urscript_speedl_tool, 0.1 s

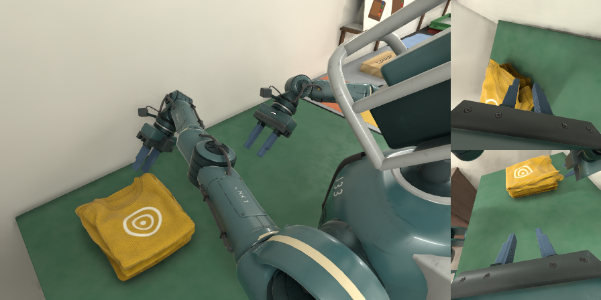R 75 514 665, -58 64 -50, -65 1 76, 40. L -246 564 649, -54 72 -44, 44 69 58, 28. Base. Camera 638, -1 62 79, 100 1 0

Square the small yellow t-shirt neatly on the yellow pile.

speedl(in_tool([0.000, 0.000, 0.000, 0.00, 0.00, 0.00]), a=5) # right
rq_move(161) # right
speedl(in_tool([-0.002, 0.015, 0.016, 0.00, 0.00, 0.00]), a=5) # left
rq_move(180) # left
set_base([0.000, 0.000, 0.00])
